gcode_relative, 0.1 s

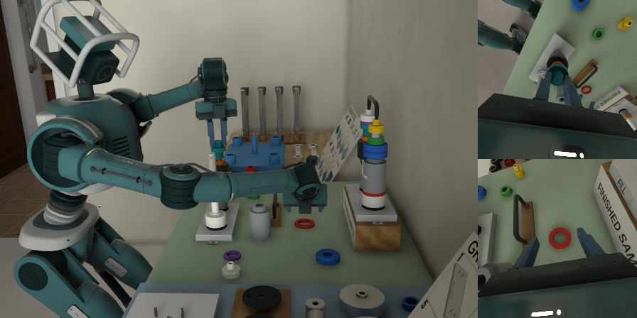R 620 -38 63, 2 74 -67, 100 -2 0, 74. L 377 58 231, 0 -1 -100, 93 36 0, 24. Base. Camera 577 -1297 596, -10 95 -29, 99 9 -5

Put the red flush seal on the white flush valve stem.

T2 G91 G1 X0.0 Y0.0 Z0.0 A0.0 B0.0 C0.0 S37.6
